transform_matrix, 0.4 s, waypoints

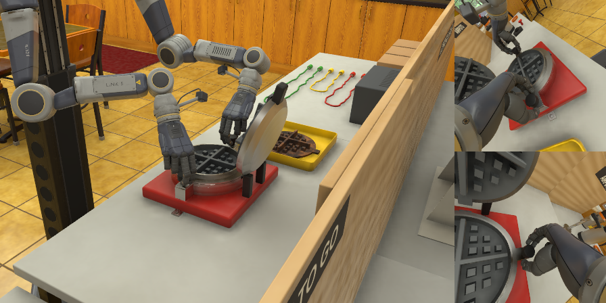R 497 -126 899, -1 0 -100, 81 -59 -1, 36, tips 15 21 124, 24 72 125, 6 72 125, -10 40 65, -22 40 58. L 498 131 899, 0 0 -100, 0 100 0, 35, tips 15 -22 124, 24 -72 125, 7 -72 126, -10 -40 63, -21 -40 58. Base. Camera 1051 -922 1484, -42 78 -47, 87 49 3
right matrix: 0.586 0.810 -0.008 0.497 0.810 -0.586 0.004 -0.126 -0.001 -0.009 -1.000 0.899; gripper: 0.036; thumb: 0.015 0.021 0.124; index: 0.024 0.072 0.125; middle: 0.006 0.072 0.125; ring: -0.010 0.040 0.065; little: -0.022 0.040 0.058
left matrix: -1.000 0.000 -0.001 0.498 0.000 1.000 0.002 0.131 0.001 0.002 -1.000 0.899; gripper: 0.035; thumb: 0.015 -0.022 0.124; index: 0.024 -0.072 0.125; middle: 0.007 -0.072 0.126; ring: -0.010 -0.040 0.063; little: -0.021 -0.040 0.058
base: 0.000 0.000 0.000

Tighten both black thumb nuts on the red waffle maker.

right matrix: -0.223 0.975 -0.001 0.498 0.975 0.223 0.001 -0.126 0.001 -0.001 -1.000 0.899; gripper: 0.035; ring: -0.010 0.041 0.066; little: -0.022 0.040 0.059
left matrix: -0.658 -0.753 0.001 0.498 -0.753 0.658 0.006 0.130 -0.005 0.003 -1.000 0.900; thumb: 0.015 -0.021 0.124; index: 0.024 -0.071 0.125; ring: -0.010 -0.040 0.066; little: -0.021 -0.039 0.059
